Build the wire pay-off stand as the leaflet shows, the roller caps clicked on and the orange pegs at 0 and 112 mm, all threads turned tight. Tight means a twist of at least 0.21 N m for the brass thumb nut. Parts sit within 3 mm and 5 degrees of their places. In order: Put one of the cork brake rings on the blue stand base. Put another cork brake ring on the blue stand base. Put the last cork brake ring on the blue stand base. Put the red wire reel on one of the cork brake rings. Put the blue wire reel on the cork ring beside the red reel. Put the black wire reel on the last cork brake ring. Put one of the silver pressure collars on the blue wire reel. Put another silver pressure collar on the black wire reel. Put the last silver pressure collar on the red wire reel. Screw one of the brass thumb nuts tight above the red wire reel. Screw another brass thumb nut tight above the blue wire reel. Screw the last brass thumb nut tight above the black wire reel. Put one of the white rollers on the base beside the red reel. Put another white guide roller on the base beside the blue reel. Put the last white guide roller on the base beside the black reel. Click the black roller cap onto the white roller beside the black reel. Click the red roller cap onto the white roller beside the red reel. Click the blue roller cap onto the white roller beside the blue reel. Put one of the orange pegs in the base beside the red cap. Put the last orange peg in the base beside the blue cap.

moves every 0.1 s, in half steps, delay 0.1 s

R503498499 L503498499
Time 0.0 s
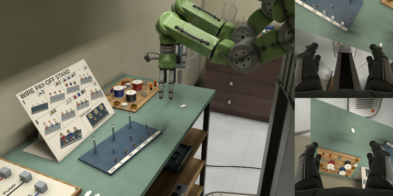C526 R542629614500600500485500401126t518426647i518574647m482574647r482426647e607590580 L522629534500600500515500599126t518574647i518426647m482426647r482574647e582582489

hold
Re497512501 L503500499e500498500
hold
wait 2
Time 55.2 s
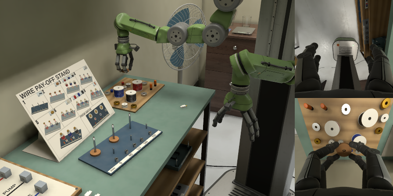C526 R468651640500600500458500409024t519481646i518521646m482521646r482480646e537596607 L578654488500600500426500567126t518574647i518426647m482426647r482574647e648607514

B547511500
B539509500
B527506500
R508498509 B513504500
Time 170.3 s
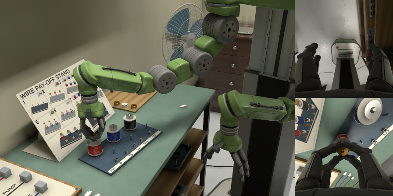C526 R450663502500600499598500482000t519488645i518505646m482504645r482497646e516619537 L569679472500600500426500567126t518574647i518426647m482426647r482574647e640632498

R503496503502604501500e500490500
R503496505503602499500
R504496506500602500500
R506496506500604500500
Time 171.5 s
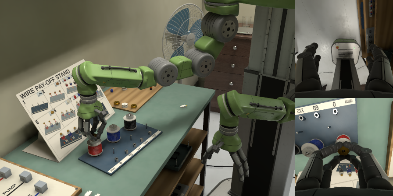C526 R449663503499600500425499434000t519491644i518506646m482506646r482499646e518612537 L568679472500600500426500567126t518574647i518426647m482426647r482574647e640632498

R510498501500602500500
R510496501500602500500
R510496501500604500500e500486500
R510496501500604500500e497496497
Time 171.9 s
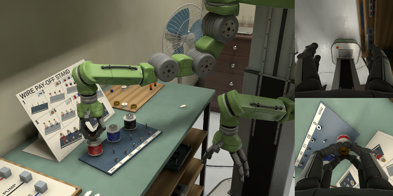C526 R449663503500600500401500514000t519491644i518506646m482508647r482499645e518607538 L569679472500600500426500567126t518574647i518426647m482426647r482574647e640632498

R510496501500604500500
R508498501500604500500e496498499
R509498499500602500500e495502496
R509496499498594499500e496496499
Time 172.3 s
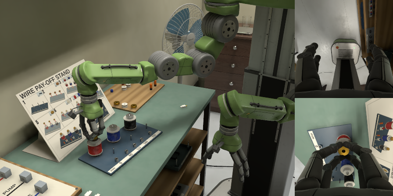C526 R449663503499600500432499574000t519490644i518506646m482507647r482500645e518606538 L569679472500600500426500567126t518574647i518426647m482426647r482574647e640632498

R509498499498560499500
R509498499500522500500
hold
hold
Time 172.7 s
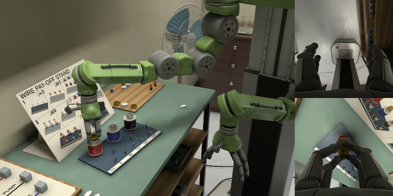C526 R449663503500600500473500596000t519490645i518505646m482507647r482500645e518606538 L569679472500600500426500567126t518574647i518426647m482426647r482574647e640632498

Rm500482491r500513493
Rt500504499i500489495m500488494r500506496
Rt500498501i500501499m500500498r500494500
R507498498501490498500t499495502i500509500m500508500r500485502
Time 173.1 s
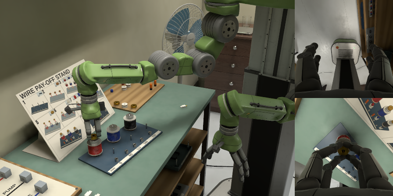C526 R449663503500600500473499596000t519490645i518506646m482507647r482500645e518606538 L569679472500600500426500567126t518574647i518426647m482426647r482574647e640632498

R507498498501454498500t499494502i500510500m500510501r500485502
R507498498500418500500t499494501i500509500m500510501r500485502
R504498499500400500500i500506500m500505500
R504498501498396499500t500499500m500501500r500498500
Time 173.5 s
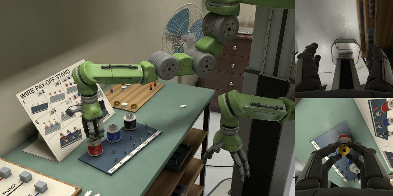C526 R450663503500600501436499577018t518483647i518517647m482515647r482484647e518608537 L569679472500600500426500567126t518574647i518426647m482426647r482574647e640632498

R502498501500396500500t500501500i500500499r500501500e496522499 Le498498499
R502500501500396500500i500498500
R502498501500398500500
R504496501500398500500
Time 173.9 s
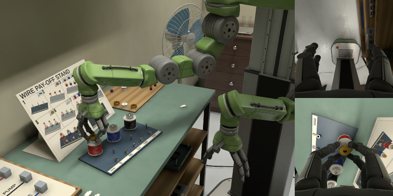C526 R450663503500600500402500520019t518483647i518518646m482516647r482483647e518611537 L569679472500600500426500567126t518574647i518426647m482426647r482574647e640632498

R504498501500396500500i500499500
R504498501500396500500
R503498499500398500500
R503498499500398500500
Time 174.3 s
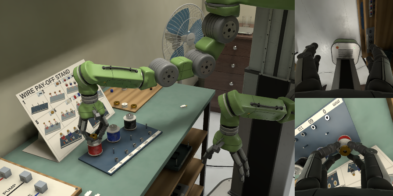C526 R450663503500600500416500446017t518484647i518517647m482516647r482484647e518614537 L569679472500600500426500567126t518574647i518426647m482426647r482574647e640632498

R503496499500396500500
R504498501500396500500
R504498501500398500500
R504498501500398500500
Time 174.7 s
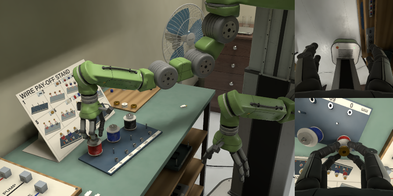C526 R450663503500600500478500402017t518484647i518517647m482516647r482484647e517616537 L569679472500600500426500567126t518574647i518426647m482426647r482574647e640632498

R502496501500396500500
R502498501500396500500
R502498501500398500500
R504498501499398502500
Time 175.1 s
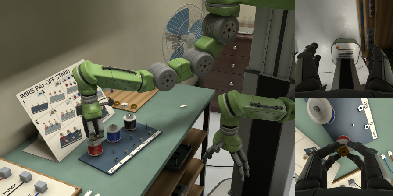C526 R450663503501600500560499420017t518484647i518517647m482516647r482484647e516619537 L569679472500600500426500567126t518574647i518426647m482426647r482574647e640632498

R504496499499396502500
R504498501500396500500
R503498499500398500500
R502498501500398500500
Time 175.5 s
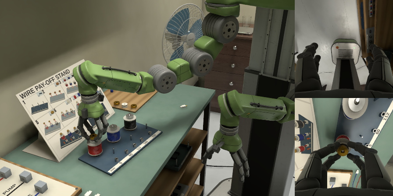C526 R450663503501600499597499476017t518484647i518517647m482516647r482483647e516620537 L569679472500600500426500567126t518574647i518426647m482426647r482574647e640632498

R502496501499398502500
R504498501499396502500
R504498499500396500500
R504496499500404500500
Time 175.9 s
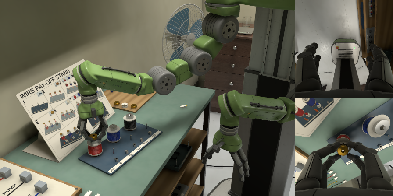C526 R450663503500600500587500550017t518484647i518517647m482516647r482484647e516622537 L569679472500600500426500567126t518574647i518426647m482426647r482574647e640632498

R504498501500440500500
hold
Rt500501500
hold
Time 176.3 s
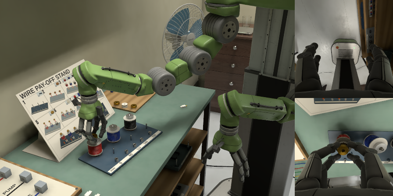C526 R450663503501600500555500584017t518484647i518517647m482516647r482484647e515623536 L569679472500600500426500567126t518574647i518426647m482426647r482574647e640632498

Ri500497500m500496500r500503500
Ri500495500m500494500r500505500
Ri500495500r500505500
Ri500495500m500494500r500505500
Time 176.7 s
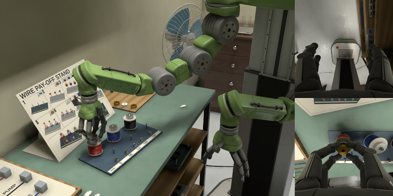C526 R450663503501600500555500583013t518484647i518513647m482511647r482487647e515623536 L569679472500600500426500567126t518574647i518426647m482426647r482574647e640632498

Ri500495500m500494500r500505500
Ri500497500m500494500r500505500
Ri500500499r500506500
Rt500504499i500495498m500496498r500503498
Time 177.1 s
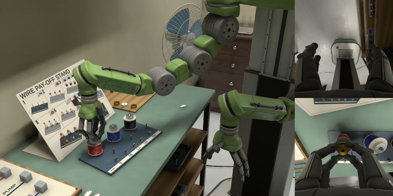C526 R450663503501600500555500583011t518484647i518511647m482506647r482491647e515623536 L569679472500600500426500567126t518574647i518426647m482426647r482574647e640632498

Rt500508497i500489495m500490495r500509495
Rt500509497i500486495m500488494r500511494
R503496499499506502500t500508497i500487495m500489494
R503496499499542502500t500508497m500489494r500512495
R504496499500582500500r500511495
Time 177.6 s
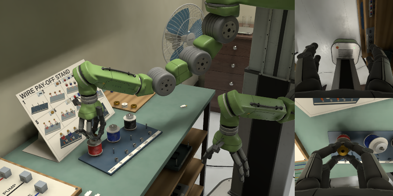C526 R449663503500600500560500580005t519487646i518508646m482502645r482495645e515623536 L569679472500600500426500567126t518574647i518426647m482426647r482574647e640632498

R504496499500600500500t500507497i500488494m500489495r500510495
R503496499500602500500t499508496i500487493m500488494r500511494
R502496501500604500500t499509496i500486493m500487493r500513493
R502496501500604500500
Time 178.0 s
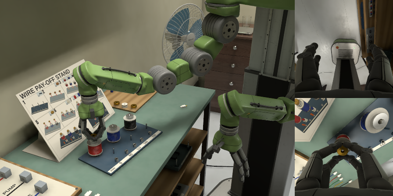C526 R450663503501600500598500519001t519489645i518506645m482502645r482495645e516621537 L569679472500600500426500567126t518574647i518426647m482426647r482574647e640632498

R501494503500602500500
R503494503500604500500
R503494503502604501500e502490501
R503494505502604501500
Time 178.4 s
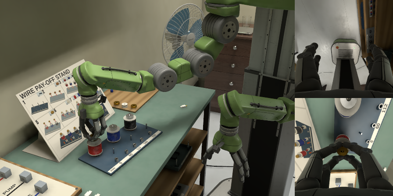C526 R449663502500600500578500437000t519489645i518505645m482502645r482496645e517618537 L569679472500600500426500567126t518574647i518426647m482426647r482574647e640632498

R504494506500602500500
R506494506500604500500
R506494506500604500500
R508496507502604501500e500490500
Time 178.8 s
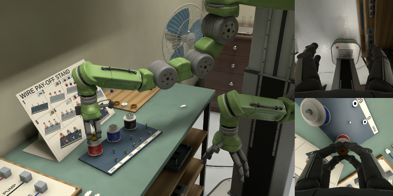C526 R449663502500600499521499402000t519490645i518505645m482503645r482497644e517616537 L568679472501600500426500567126t518574647i518426647m482426647r482574647e640632498

R509496505502604501500e499492497
R509496503500604500500
R511496504500602500500
R511496504500602500500
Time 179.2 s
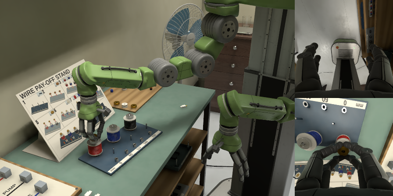C526 R449663502499600500446499416000t519491645i518506646m482505646r482498644e518613537 L568679472501600500426500567126t518574647i518426647m482426647r482574647e640631498

R509496503501604498500
R510496501501604498500
R510496501500602500500
R510496501500602500500e499488497
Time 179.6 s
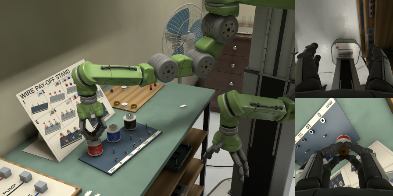C526 R449663503500600500401500486000t519491645i518507646m482505646r482498644e518608538 L569679472500600500426500567126t518574647i518426647m482426647r482574647e640631498

R510496501500604500500e497496497
R511496499500604500500e497498497
R509496499500602500500e497500497
R509496499500602500500e495498496
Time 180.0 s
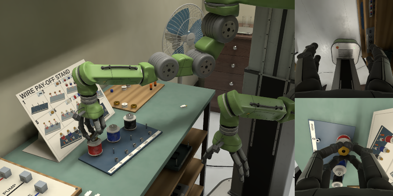C526 R449663503499600500414499552000t519491645i518507646m482505646r482498644e518607538 L569679472500600500426500567126t518574647i518426647m482426647r482574647e640631498

R509496499500602500500e495498496
R509496499500596500500e496498499
R509496499498560499500
R507496498498522499500
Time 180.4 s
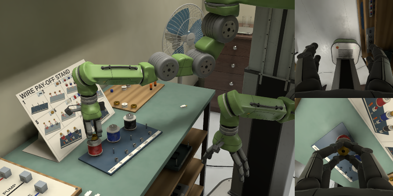C526 R449663503500600500471500596000t519491645i518507646m482505646r482497644e518607538 L569679472500600500426500567126t518574647i518426647m482426647r482574647e640631498

hold
hold
Rr500511495
R508496496500496500500t499503498i500491495m500491495r500505497
Rt499498501i500501499m500503499r500495501
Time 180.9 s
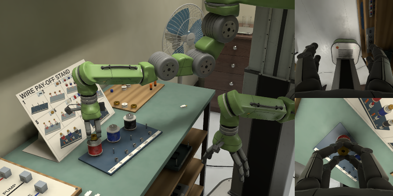C526 R449663503500600500473500596000t519490645i518507646m482504646r482497644e518607538 L569679472500600500426500567126t518574647i518426647m482426647r482574647e640631498

R507496498500490500500t499494502i500508501m500511501r500488503
R507496498500454500500t499494502i500509501m500512502r500486503
R507496498500414500500t499494501i500508501m500512502r500485503
R504498499501394498500i500506500m500505500
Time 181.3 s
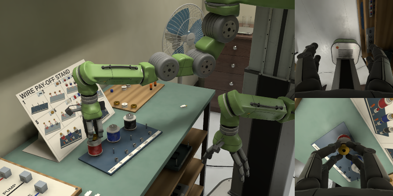C526 R449663503500600500452500588014t518485647i518515647m482514646r482487646e518607538 L569679472500600500426500567126t518574647i518426647m482426647r482574647e640631498

R502500501501390498500t500499500m500501500r500498500e495520496 Le498498499
R502500501500390500500t500501500i500500499r500502500
R504498501500390500500i500498500
R504494499500390500500
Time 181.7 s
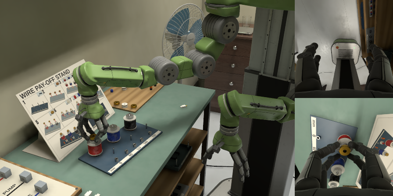C526 R450663503500600501403500525019t518483647i518518646m482516647r482483647e518612537 L569679472500600500426500567126t518574647i518426647m482426647r482574647e640631498

R504498501500390500500i500498500
R502498501498390499500
R502498501500392500500
R503498499500392500500
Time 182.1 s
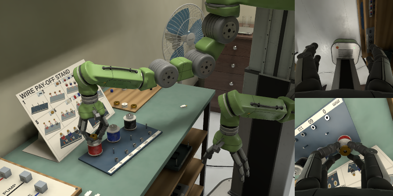C526 R450663503500600500416500446017t518484647i518517647m482516647r482484647e518615537 L569679472500600500426500567126t518574647i518426647m482426647r482574647e640631498

R504498499500390500500
R502498501500390500500
R502498501500392500500
R504498501500392500500
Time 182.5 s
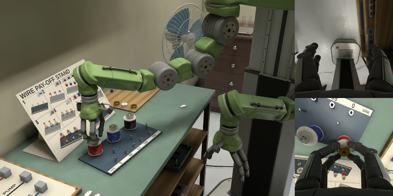C526 R450663503500600500482500402017t518484647i518516646m482516647r482484647e517617537 L569679472500600500426500567126t518574647i518426647m482426647r482574647e640631498

R504496501500390500500
R502498501500390500500
R502498501500390500500
R504498499500392500500
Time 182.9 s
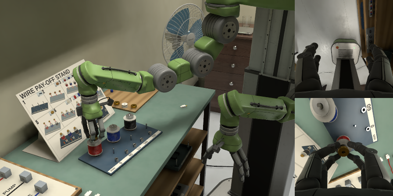C526 R449663503501600500568499426017t518484647i518516646m482516647r482484647e516620537 L569679472500600500426500567126t518574647i518426647m482426647r482574647e640631498

R504496501499392502500
R502496501499390502500
R502498501500398500500r500501499
R504498499500436500500
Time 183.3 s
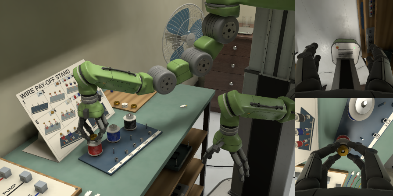C526 R449663503500600500599500488017t518484647i518516646m482516647r482484647e516621537 L569679472500600500426500567126t518574647i518426647m482426647r482574647e640631498

hold
hold
hold
Rt500505500i500495500m500495500r500504500
hold
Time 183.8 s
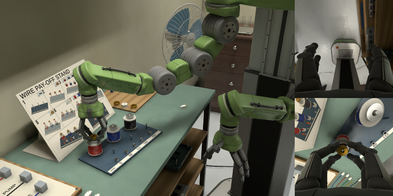C526 R450663503500600500600500507017t518484647i518516646m482516647r482484646e516622537 L569679472500600500426500567126t518574647i518426647m482426647r482574647e640631498

Rt500505500i500495500m500495500r500504500
Rt500499500i500495500m500495500r500505500
Ri500495500m500495500r500505500
Ri500495500m500495500r500506500
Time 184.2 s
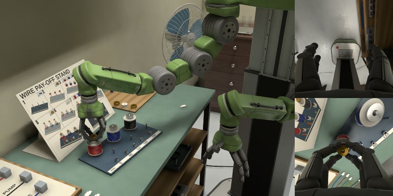C526 R450663503500600500600500507008t518486647i518510647m482509647r482488647e516622537 L569679472500600500426500567126t518574647i518426647m482426647r482574647e640631498

Ri500495500m500495500r500507500
Rr500508499
Rt500506498i500494497m500494497r500508496
Rt500511496i500488494m500488494r500514493
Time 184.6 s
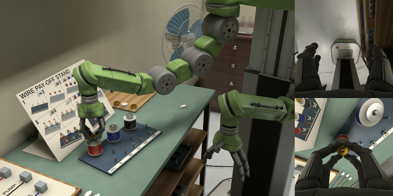C526 R450663503500600500600500507006t518485647i518507648m482507648r482490649e516622537 L569679472500600500426500567126t518574647i518426647m482426647r482574647e640631498

Rt500513494i500484491m500484491r500518490
hold
R504496501500524500500t500511495i500485492m500485492r500518491
R504496501500568500500
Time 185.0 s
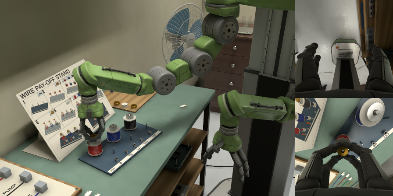C526 R450663503501600500600499500000t519490645i518504645m482504646r482492646e516622537 L569679472500600500426500567126t518574647i518426647m482426647r482574647e640631498

R504494501502598501500t499508497i500488494m500487493r500516492
R501494503502608501500t499505499i500491496m500488495r500514494
R503496503500610500500t499506498i500490495m500487494r500515493
R505494504500612500500t499507497i500487494m500485493r500517492
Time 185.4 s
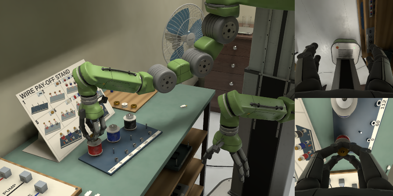C526 R449663502500600499572499430000t519493645i518503645m482504646r482492647e516619537 L569679472500600500426500567126t518574647i518426647m482426647r482574647e640631498

R504496506500612500500t499508496i500487493m500484492r500518491
R504496506502612501500e502490501
R507496504502612501500t499507497i500487493
R507494504500610500500
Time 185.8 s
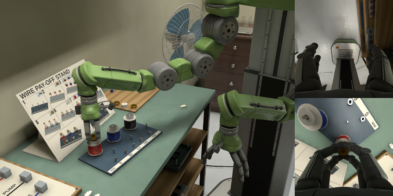C526 R449664502500600500507500400000t519494644i518503645m482503646r482495646e517617537 L569679472500600500426500567126t518574647i518426647m482426647r482574647e640631498

R509494503500610500500
R509494503500610500500
R509496503500610500500e501486498
R509494503500612500500e496488499
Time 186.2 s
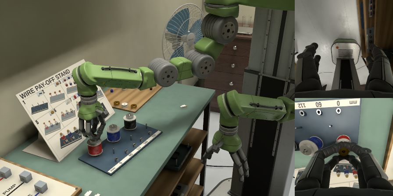C526 R449664503499600500424499434000t519495644i518504645m482503646r482496645e518613538 L568679472500600500426500567126t518574647i518426647m482426647r482574647e640631498

R508494501500610500500
R508496501500610500500
R508496501500610500500
R508496501500612500500
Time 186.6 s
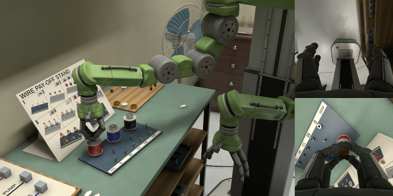C526 R449664503500600500400500501000t519495644i518504646m482503646r482497645e518610538 L569679472500600500426500567126t518574647i518426647m482426647r482574647e640631498

R508494501500612500500e497488497
R508494501500610500500e497498497
R508496501500610500500e497502497
R508496501500610500500e497496497
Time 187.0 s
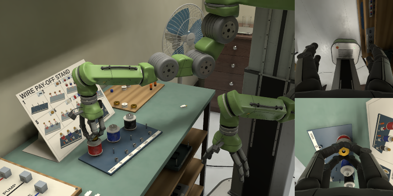C526 R449664503500600500441500581000t519495644i518504645m482503646r482496645e518608538 L569679472500600500426500567126t518574647i518426647m482426647r482574647e640631498

R508494501500586500500
R509496499500542500500
hold
hold
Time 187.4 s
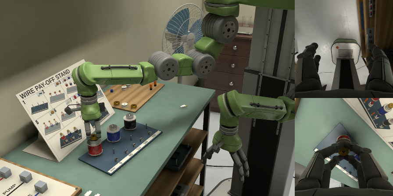C526 R449664503500600500476500597000t519495644i518504645m482502645r482496645e518606538 L569679472500600500426500567126t518574647i518426647m482426647r482574647e640631498

Rt499506497i500485493r500514493
Rt499500499i500494496m500495496r500506496
Rt499489501i500509500m500511500r500490500
R509496499500492500500t499481502i500520501m500522501r500480501
R509494499500456500500t499481503i500522502m500523502r500478502
R506496500500420500500t499488501i500520501m500521501r500483501
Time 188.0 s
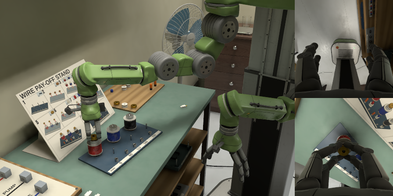C526 R449664503500600500474500597010t519485645i518511645m482510645r482489645e518607538 L569679472500600500426500567126t518574647i518426647m482426647r482574647e640631498

R502498501500402500500t500496500i500509500m500508500r500493500
R500500500501398498500i500502500m500501500r500499500e494520498 Le496498499
R502500501501396498500t500501500i500498500
R502498501500398500500
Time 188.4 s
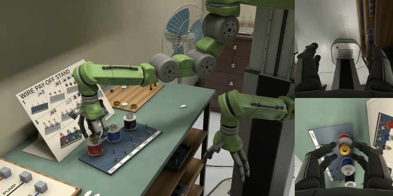C526 R450664503500600501414500552038t519474646i518528647m482527646r482474646e518611537 L569679472500600500426500567126t518574647i518426647m482426647r482574647e640631498

R502494501500398500500
R504496501500398500500i500499500
R504498501500398500500
R504500499500398500500
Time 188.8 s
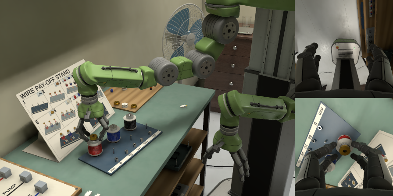C526 R450663503500600500403500478035t518475647i518526647m482526646r482475646e518614537 L569679472500600500426500567126t518574647i518426647m482426647r482574647e640631498

R503498499500398500500
R502498501500398500500
R502496501500398500500
R504498501500398500500
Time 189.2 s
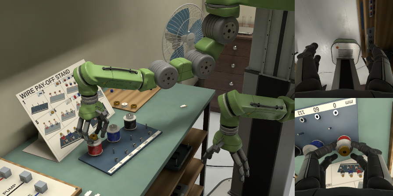C526 R450663503500600500438500422035t518475647i518526646m482526646r482475646e517616537 L569679472500600500426500567126t518574647i518426647m482426647r482574647e640631498

R504498501500398500500
R504498501500398500500
R504498501500398500500
R506498502500398500500
